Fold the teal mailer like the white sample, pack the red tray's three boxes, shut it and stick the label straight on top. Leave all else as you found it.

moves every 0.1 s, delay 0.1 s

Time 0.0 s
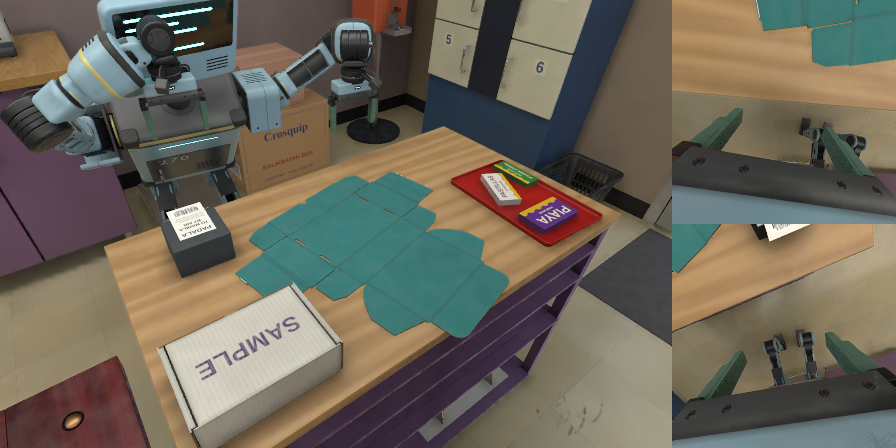C539 R410612476500600500410500455110e347593450 L514628524500600501410501455110e507593598

hold
R500498500 L500498500
R500495501e500496501 L500495500e499494501
R499490501e499490502 L500490501e498487502
R499485501e498485503 L499485501e497481503
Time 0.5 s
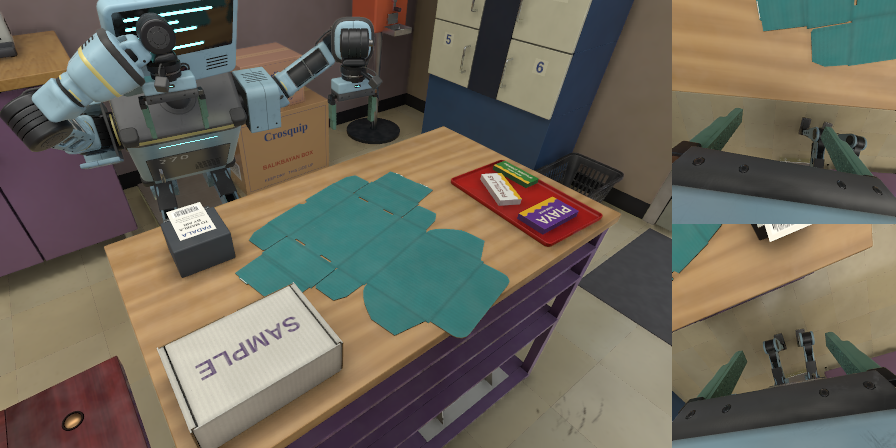C539 R410610477500600500410500455110e347592450 L514627524500600501410501455110e507592598

R500482501e498482504 L499482501e496477502
R500479500e498479506 L500478500e496474502
R500475500499500500500e498476507 L500474501e495472502
R500474501e499476507 L500474501499500500500e495472502
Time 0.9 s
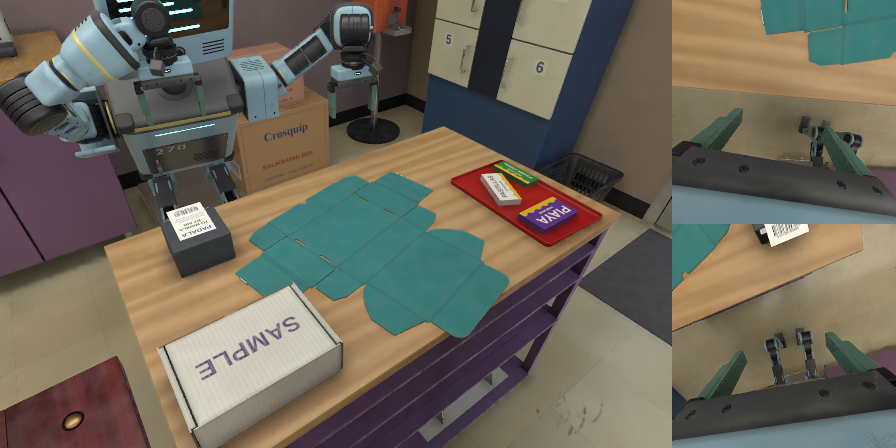C539 R410602477500600500410500455110e346584452 L514618524500600501410501456110e506582599

R500477501e499479505 L500478500e496474502
R500480500e498480504 L500481500e497475501
R500480499e497480504 L500480499e497475500
R500480500e498479504 L500479500e497475500
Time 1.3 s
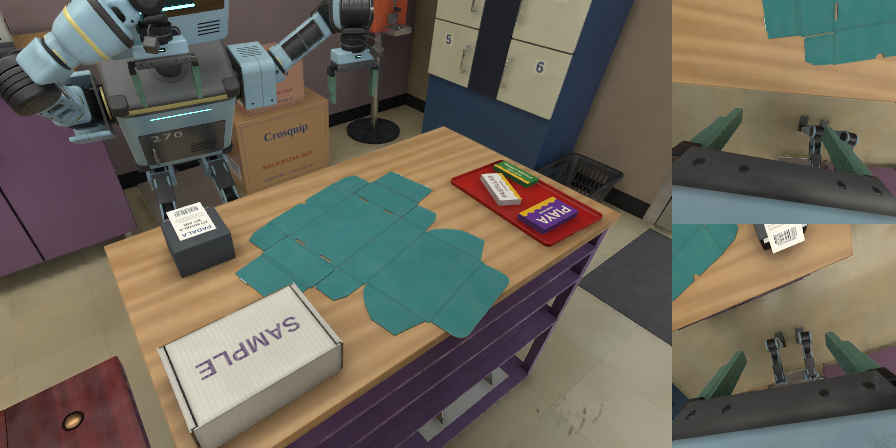C539 R410591477500600499410499455110e346574455 L514608524500600500410500456110e504570599

R500479500e498479505 L500479500e497475500
R500480500e498479504 L501480500e497476500
R500480500e498480504 L501480500e497476500
R500480500e498480504 L500480500500500499500e497477500
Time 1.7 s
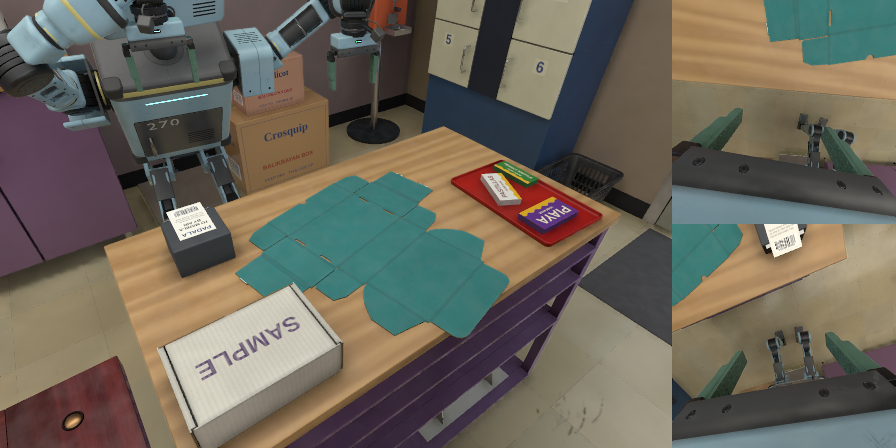C539 R410582477500600499410499455110e345565457 L514599524500600500410500456110e502560599

R500481500e498480504 L500481500e498478500
R500480499e498480504 L500480500e498478500
R501480499e498480504 L500480500e498478499
R501479500e499480504 L500479500e498478499
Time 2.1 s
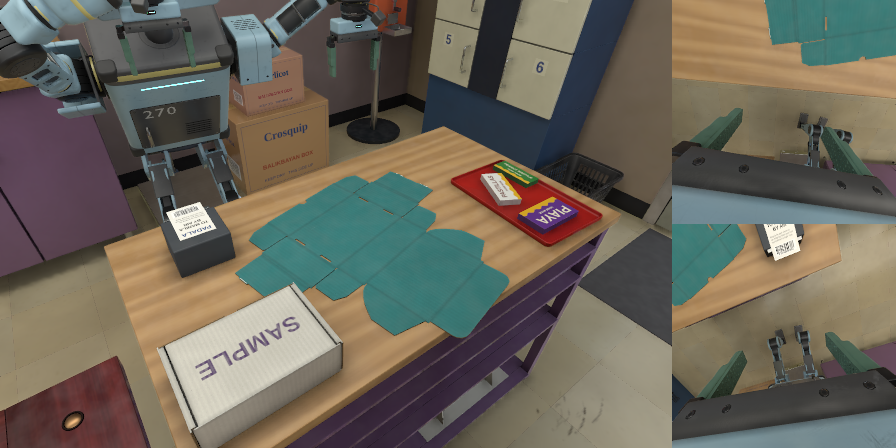C539 R410574477500600499410499456110e344556459 L514590524501600500410501456110e501550599

R500478500e499479504 L500479499e497477499
R500478500e498479504 L500479499e497477499
R500480499e498479504 L500479500e498479499
R500482499e498481503 L500481500e499480500
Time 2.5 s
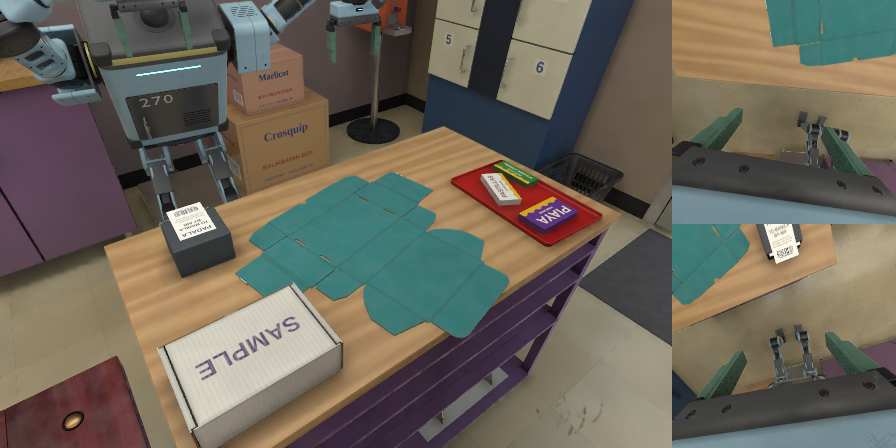C539 R410564477500600499410499456110e344547461 L514581524501600500410501455110e500540599

R500480500e499480503 L500480500e498479499
R500478500e499479504 L501479500e498478499
R500479500e499479503 L500479500e498479499
R500480500e499480503 L500480500e498479499
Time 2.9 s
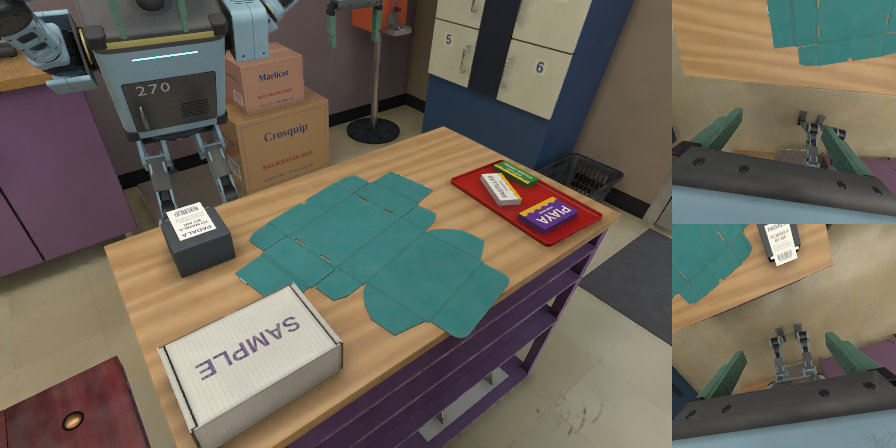C539 R410555477500600499410499456110e344538462 L514572524501600500410501456110e499531599

R500480500e499480503 L500480499e498479499
R500481500e499480503 L500480499e499479499
R500483499e498481502 L500483500e499479499
R501488499501500500500e498484501 L500488500e500482500
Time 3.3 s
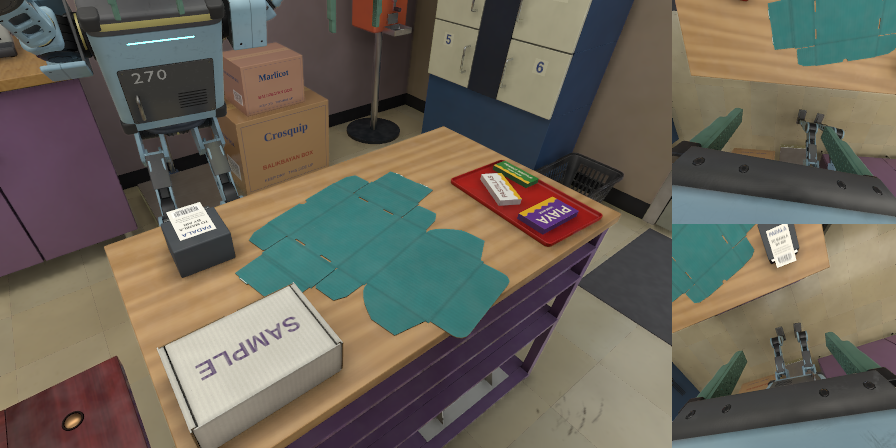C539 R410547477500600499410499455110e343529463 L514563524501600500410501456110e499522599

R501492499e499490500 L500493500501500501500e500489499
hold
R500500499 L501500500
hold
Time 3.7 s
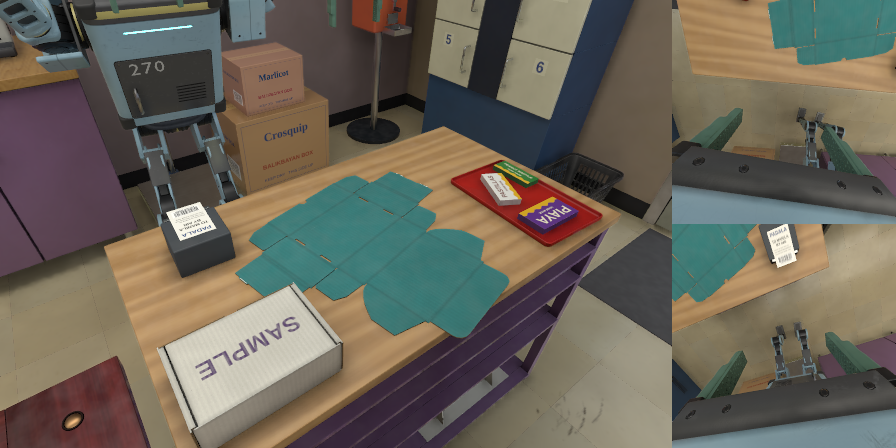C539 R410545476500600500410500455110e343525464 L514561524500600501410500456110e499517598

L500498500
hold
hold
B506501506
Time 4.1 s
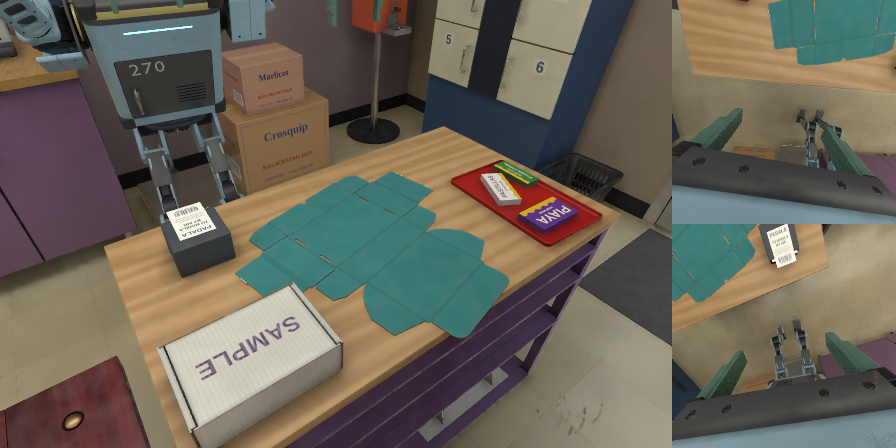C539 R410545476500600500410500455110e343525464 L514561524500600501410500456110e499517598

B517502518
B532504533
B545507546
B554509556
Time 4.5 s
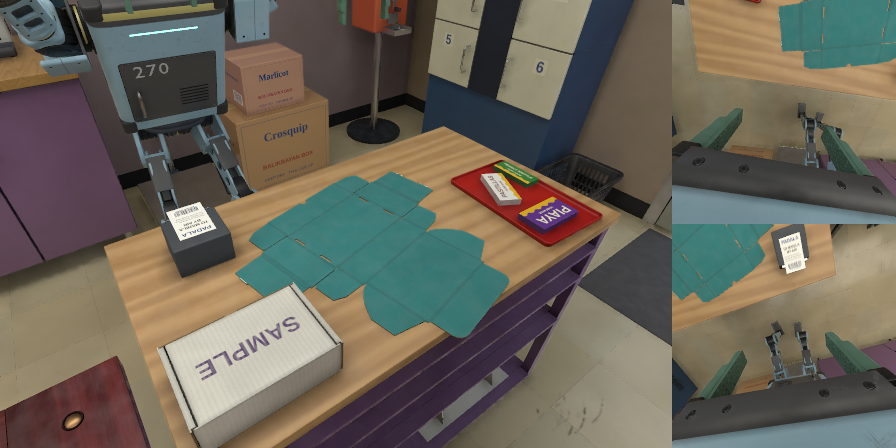C539 R421544472500600500414500449110e352525457 L522560527501600500414501450110e501517599

B559510562
B560511563
B557510560
R500499501 B550508553
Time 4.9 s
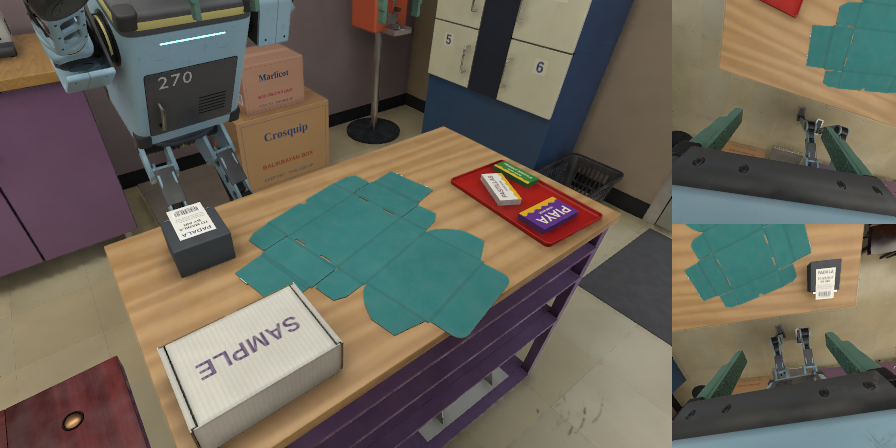C539 R456545463500600500424500435110e389525436 L545561535500600501424500435110e510517603

B540506543
B528505529
B513502514
hold
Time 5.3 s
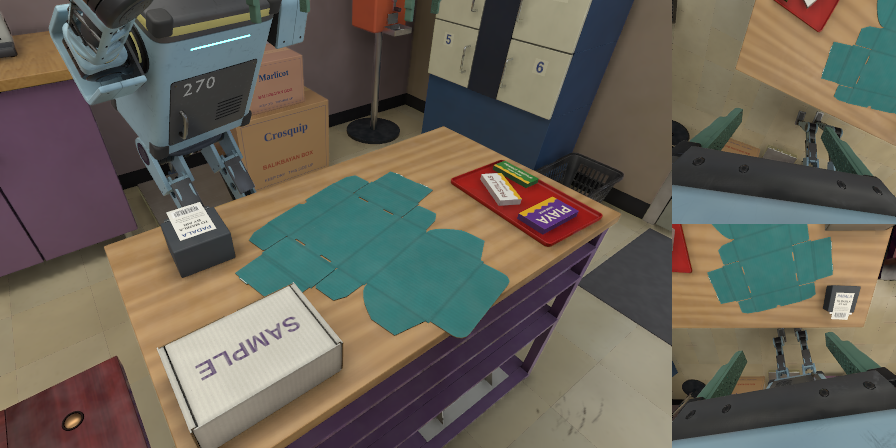C539 R479545461499600500432499426110e419525426 L559561542500600501432500426110e517517607

hold
hold
hold
hold
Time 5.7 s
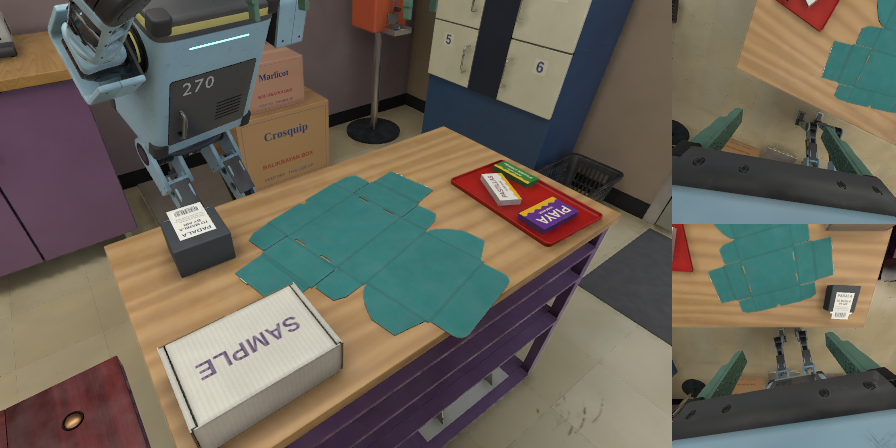C539 R477544462500600500432500426110e419525426 L557561543500600501432501426110e516517607

hold
hold
hold
hold
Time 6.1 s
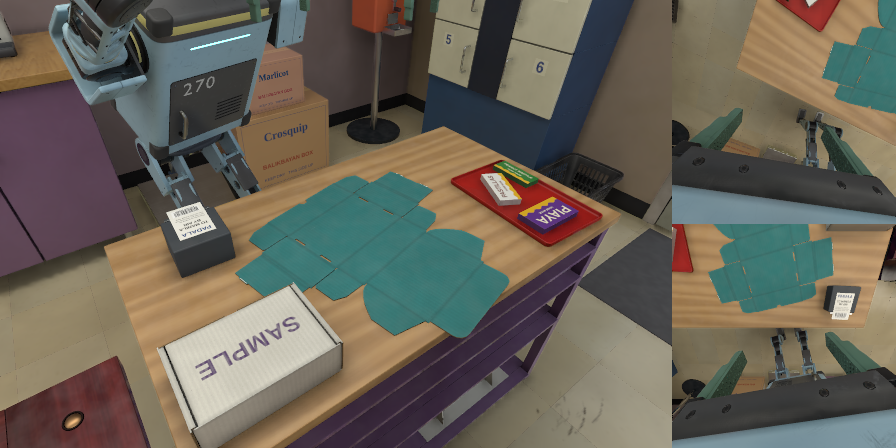C539 R478544461500600500432500426110e419525426 L558561543500600501432500426110e517517607

R500504500509504499460e490502491 L501503498495502497460
R498508501520510498460e479505481 L502507495490505494460
R497512501531517499460e473517471 L502510492484508491460
R499513500539522501460e472533465 L501511490479510490460
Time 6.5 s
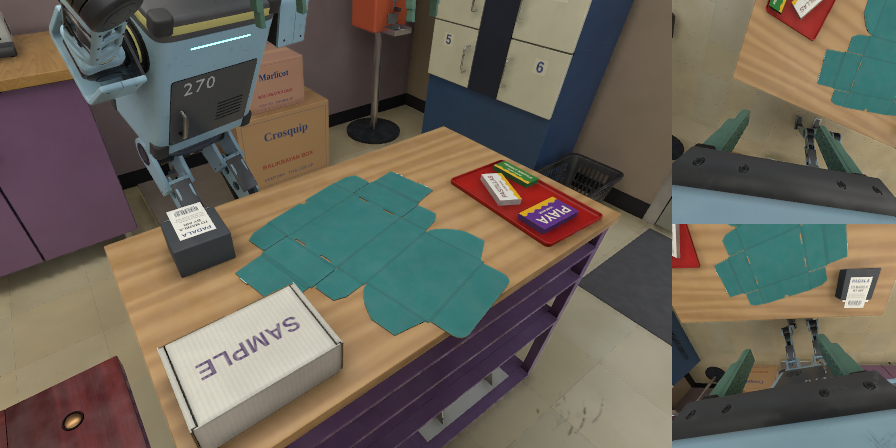C539 R477547462502598519426514435080e415526422 L558563541506599491429497430085e517520611

R501512499543525504460e474546464 L501513489476511490460
R503509499543527507460e475552468 L500513488475511490460
R505508497541527511460 L498513486475510492460
R507507494540526513470 L496513485475510494466
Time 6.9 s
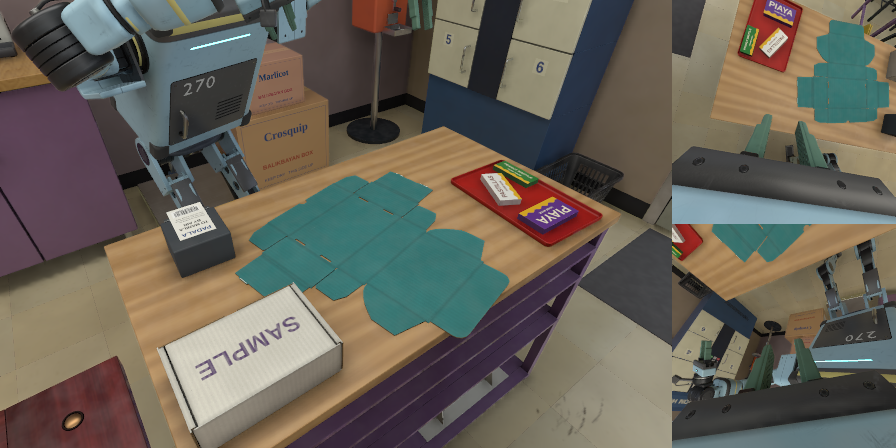C539 R478552462513570570407533484023e404543407 L559568537516588455417487445027e518540626

R509507491540526515500 L494515483474510497500
R511507488539526517500 L492517480474509500500
R513509484539525519500e471535492 L491522476477508506500
R514510481538525520500e471531495 L490526474481507511500
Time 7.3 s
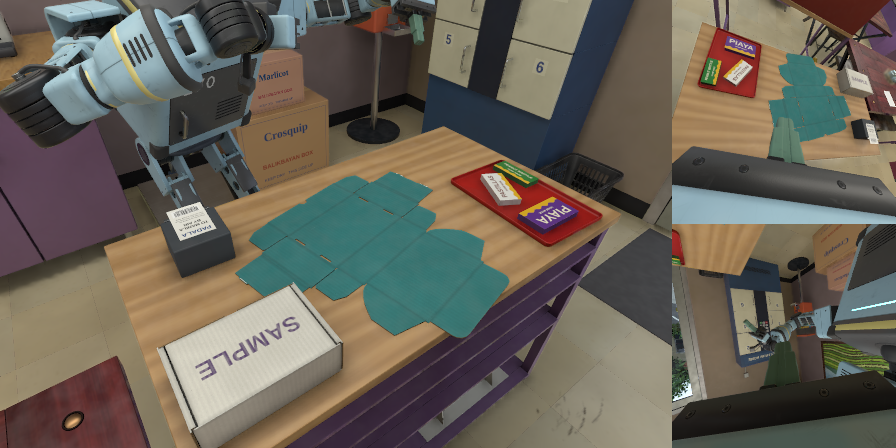C539 R482555457534527590406503534000e392563400 L556575529510564424410472465000e519573631

R516513478538525521500e471529497 L491527474486505514500
R517515475538524522500e472526499 L493525475492503515500
R517518472538524522500 L495521478497502514500
R517520470537524522500 L497518481500501512500
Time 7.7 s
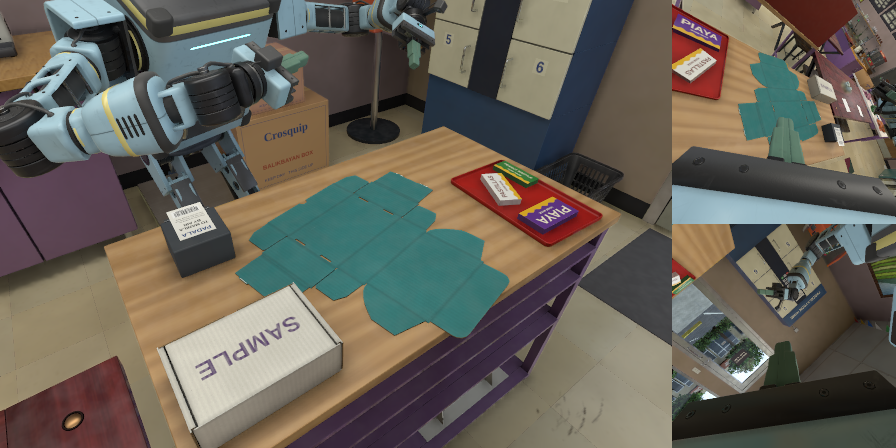C539 R489561448562494578431449552000e380575398 L552586518493550414417449478000e519583629

R517525468537524522500 L498521480502500513500e511521479
R517528467537525521500 L497525476504499515500e513533468
R516532465538525521500 L497528472507499516500e514530464
R513533464538525521500 L498528470509499515500
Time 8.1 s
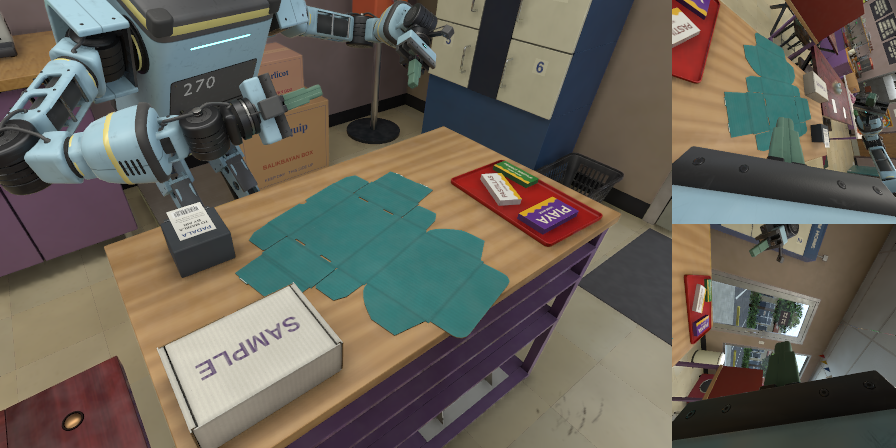C539 R497572434589486543471409529000e372584400 L551596508482550415429434476000e524590620

R511537463537526520500 L498529470511499514500
R509540463537527520500 L499529470513499512500
R507544464537527519500e509529511 L500529471514498510500
R505545464537528518500 L501529472515498507500
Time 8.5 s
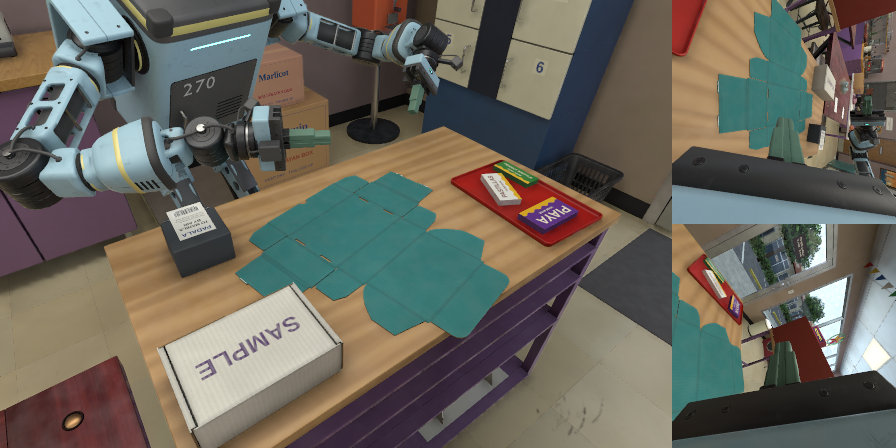C539 R501588419600503502503403478000e370594402 L551608495473559424444426462000e530598603

R502548465536530518500 L502530472516498505500
R499548466536531518500 L503530472516498502500
R496548468535532518500 L504531473516498499500
R494549470534532517500e530508507 L505531474517498496500
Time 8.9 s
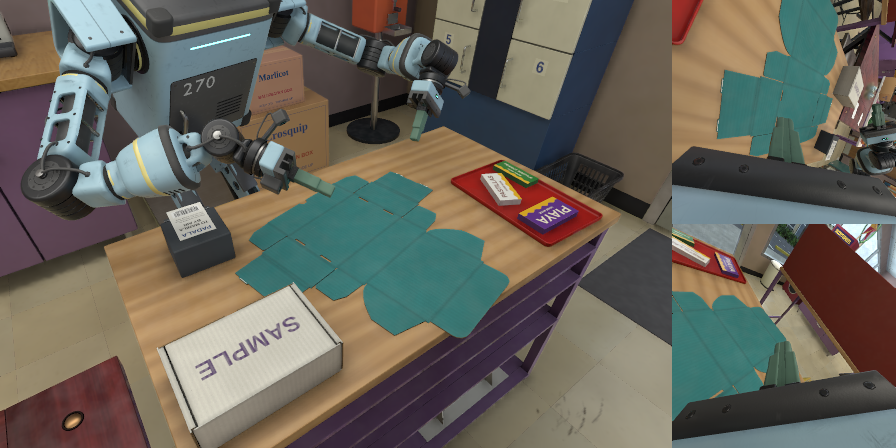C539 R502609404588538470505431428000e378605407 L552621483471574439450434444000e533600584

R492548473534533517500e532504507 L507531475518499493500
R491546474533534517500 L509531476518500489500
R490545477532534518500 L511531477518501485500
R489544480531533518500 L512531478518502482500
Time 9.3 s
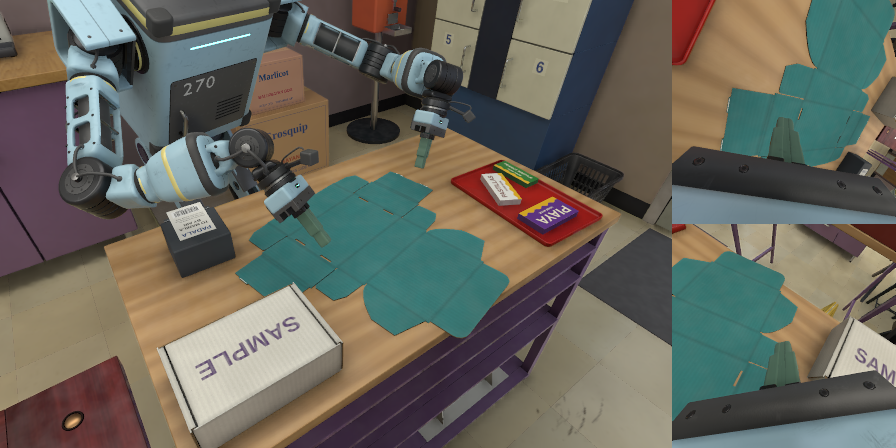C539 R498629393555575463476471407000e391607411 L556635472481590461444457429000e534598565

R489538484529531517500 L513526481516503481500
R490532487526528515500 L513521484514503481500
R492524491520522512500 L511515488511503484500
R494516494513515509500 L508510491507502488500
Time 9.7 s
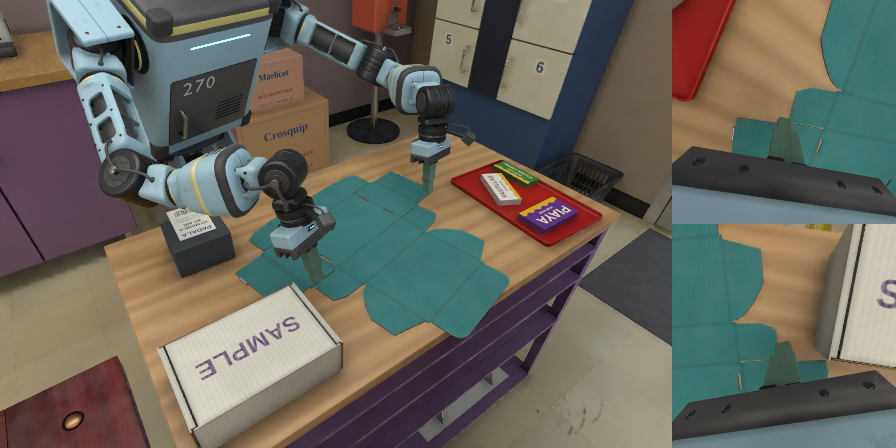C539 R494645386521596482440498420000e408605416 L561645465505599483434491425000e531595547

R497508496507508505500 L505505495503501493500
hold
hold
hold
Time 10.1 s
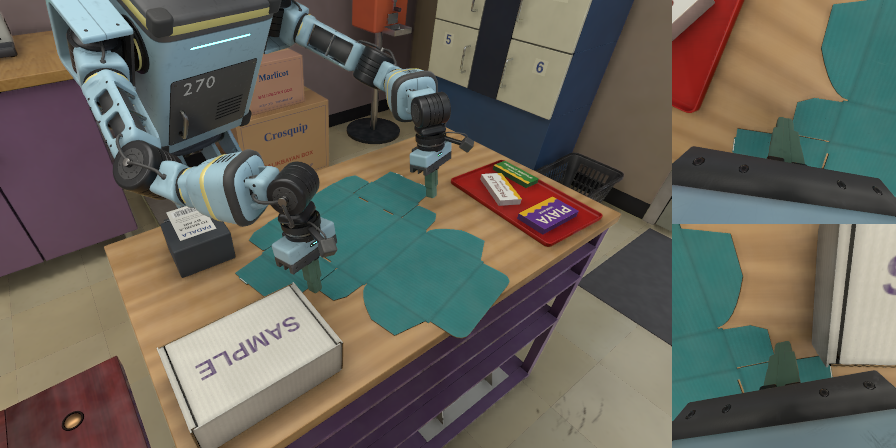C539 R493648385513599489432501426000e414602418 L563647463513598488433500426000e530594542

hold
R502511503 L501511499
R504521505 L502520497
R504521504 L501520497
R503513501 L501512498
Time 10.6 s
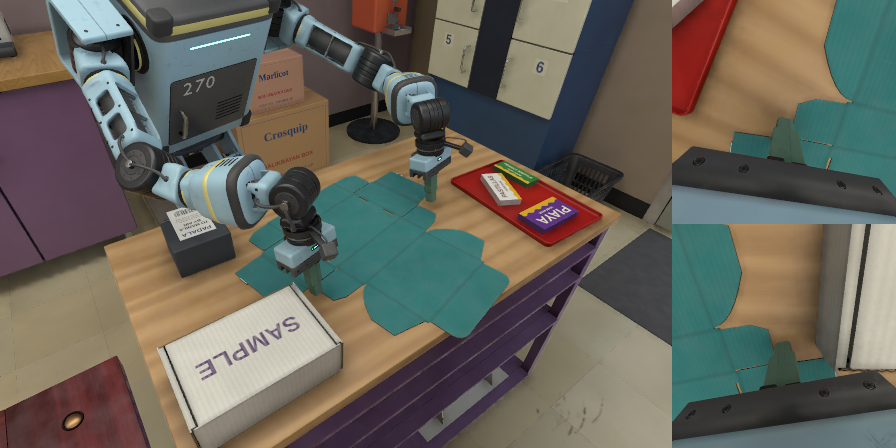C539 R494652386513599489433500426000e415604419 L564652462513598488433500426000e528596540

R501508501 L500508500
R499506500 L500506501
hold
L500503500501500500500
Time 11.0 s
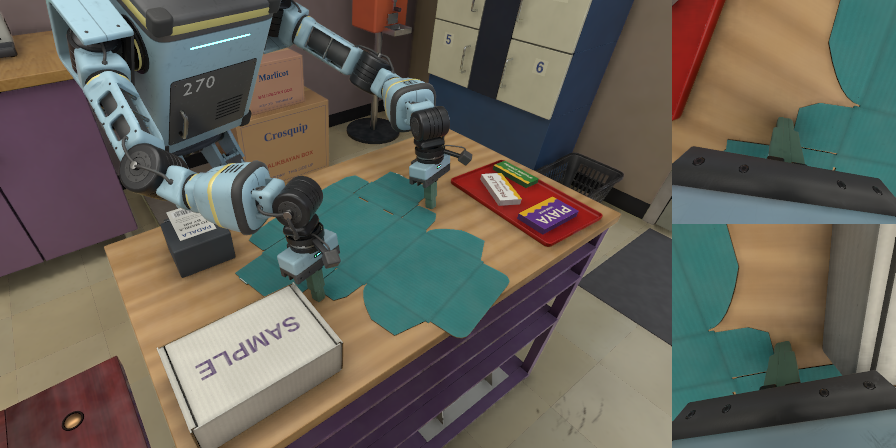C539 R495656386513598488433500426000e415605420 L564655462513598487433499426000e527597539

R500504500500500501500
hold
hold
R502503502 L498502498
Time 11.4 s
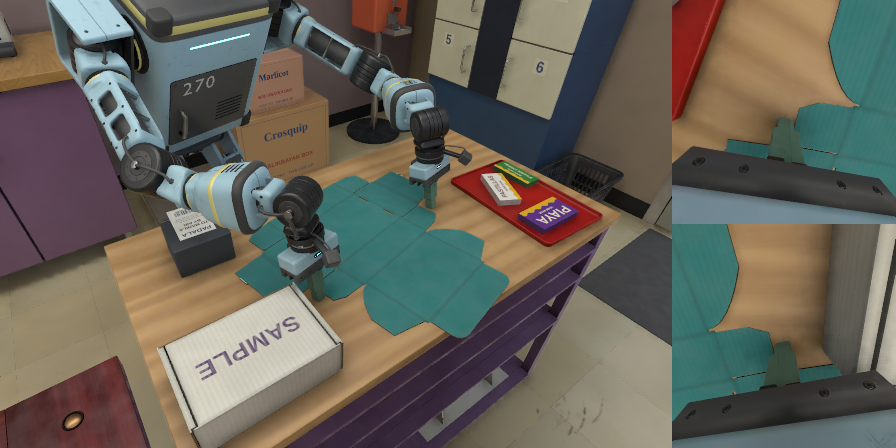C539 R495656386513598488433500426000e416605420 L564655462513598488433500426000e527597539

R504502504 L496502495
R505502505 L495501494
R505501506 L495501495
R504497505 L497497497
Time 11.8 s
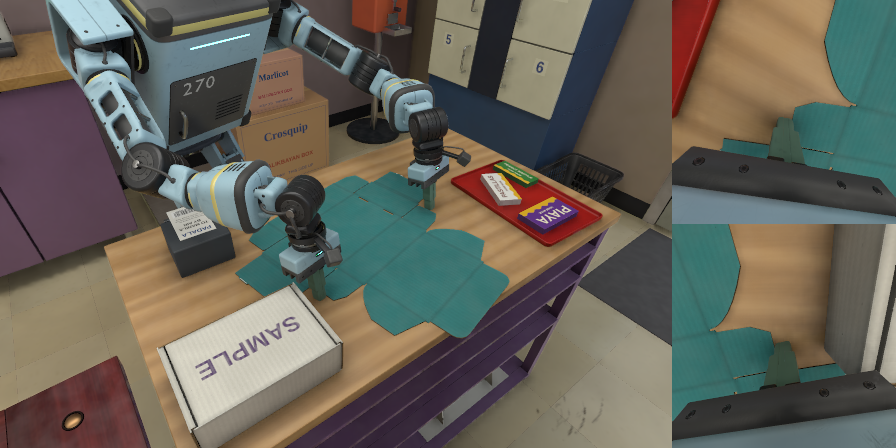C539 R495656387512599488432499426000e416605421 L563655461513598489433501426000e527597538

R504492503 L498491498
R505485504 L496484495e504491500
R506480506 L494480493
R509478509 L491478491
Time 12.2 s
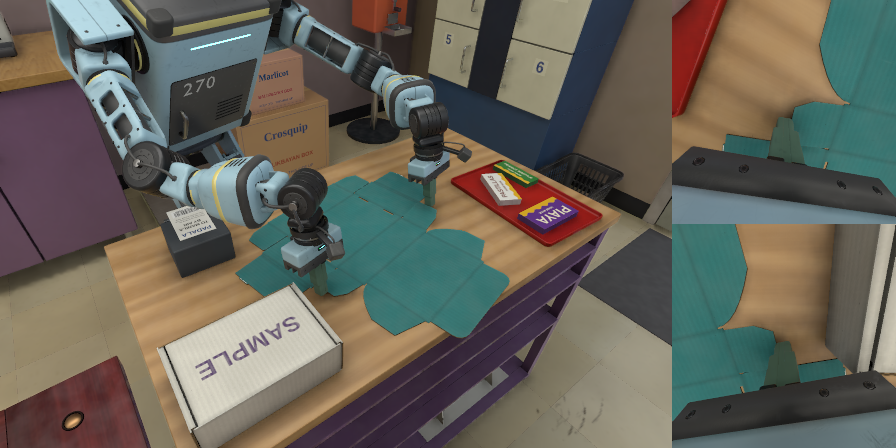C539 R496652388512599488432499426000e417604421 L562651460514598489433501426000e528595538

R510481510 L491481490
R503497504 L497497496
R496514496 L504514505
R493525492e492506498 L507525508
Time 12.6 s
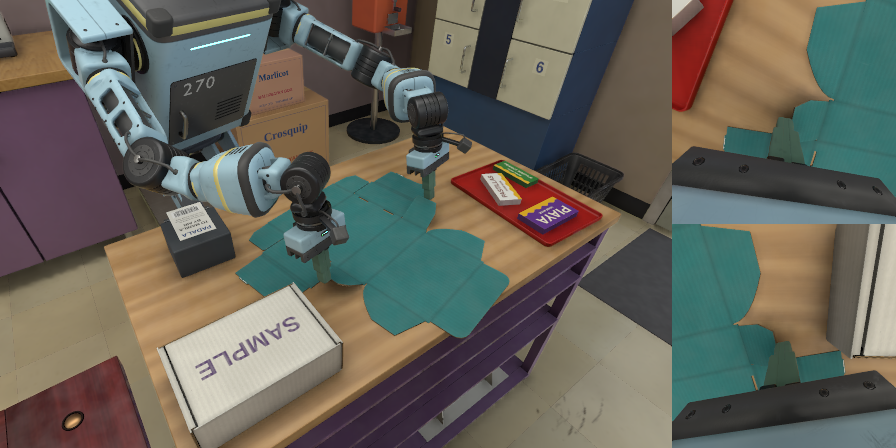C539 R497647389512598488433499426000e418602420 L561646459514598489433501426000e528592537

R495524494 L505525506
R498512499 L502515502
R502498503 L499505499
R506484506
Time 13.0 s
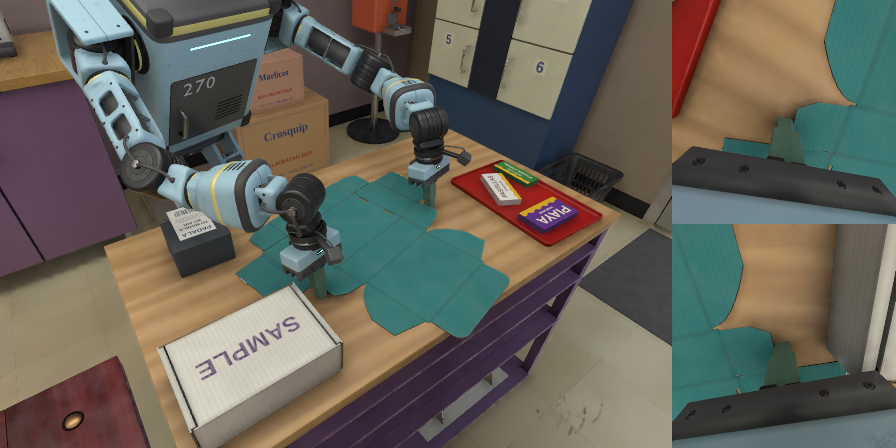C539 R496655387513599488433500426000e416604420 L563655461513598488433500426000e527596539

R508479508 L499499499
R512477513
R516479517
R520482521
